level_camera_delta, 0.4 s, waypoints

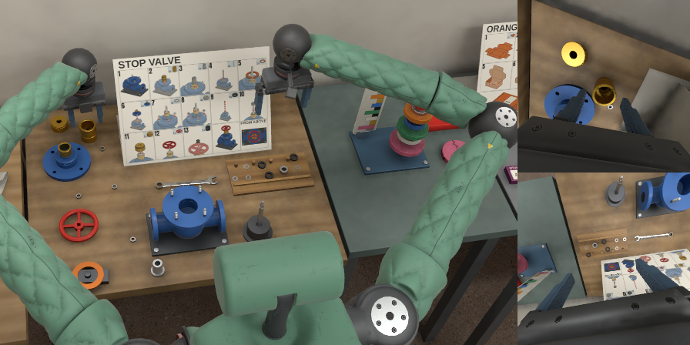R 187 1365 1272, 0 100 0, -96 0 -29, 110. L -325 1580 1372, 0 100 0, 96 0 29, 62. Base. Camera 2437, 8 79 61, 100 -10 0

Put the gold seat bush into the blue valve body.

R500500500 L500522501500500500500 B500500500
